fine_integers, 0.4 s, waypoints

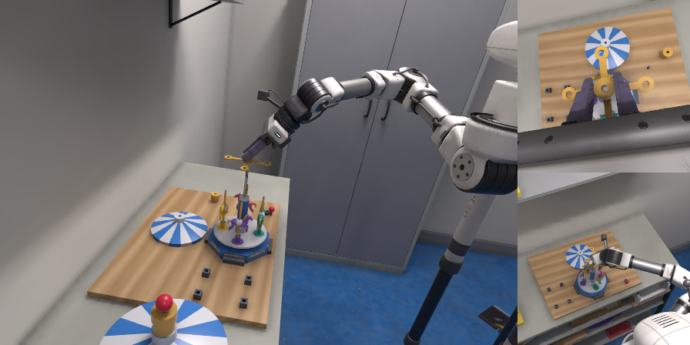R 765 -93 290, 64 3 -77, 6 -100 1, 26. Base. Camera 681 696 611, 6 -91 -42, -99 -12 12
76461,-9350,29036,-29433,-875,-10594,2612,0,0,0

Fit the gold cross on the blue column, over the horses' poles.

76052,-7586,27636,-29356,-925,-10613,2220,28,66,-6
